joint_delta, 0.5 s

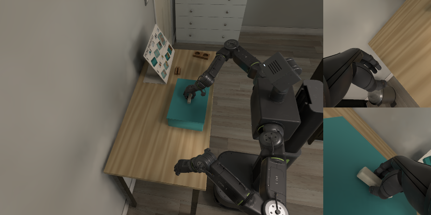R joints 93 60 -102 129 47 -74 80, 481 -200 112, 2 -3 -100, 100 -5 2, 15, tips 12 25 104, 20 52 105, 5 52 104, -9 36 47, -18 35 43. L joints 69 89 -61 127 76 -65 33, 444 338 189, 0 0 -100, -99 14 0, 26, tips 13 -20 105, 18 -58 106, 4 -58 105, -11 -58 102, -23 -60 92. Torso joints 668. Base. Camera 388 784 1229, 18 -61 -77, -98 -20 -7

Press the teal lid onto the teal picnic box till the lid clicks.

R479493492488477512507485t502516495i499490497m500493498r500499500l500500500 L500493500494499496499499t500500500m500500500l500499500 T499 B500500500
